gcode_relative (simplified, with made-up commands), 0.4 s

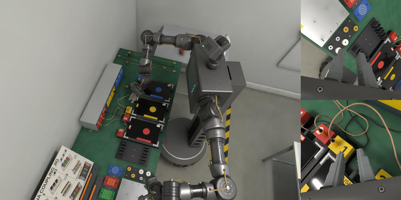R 527 -53 104, 52 45 -72, 59 -81 -9, 22. L 408 586 285, 35 -33 -88, 23 -88 42, 22. Base. Camera 439 757 1475, -4 -51 -86, -100 0 5

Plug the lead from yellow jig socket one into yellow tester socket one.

T1 G91 G1 X19.3 Y-90.0 Z-5.6 A-6.4 B14.9 C-24.3 S22.2
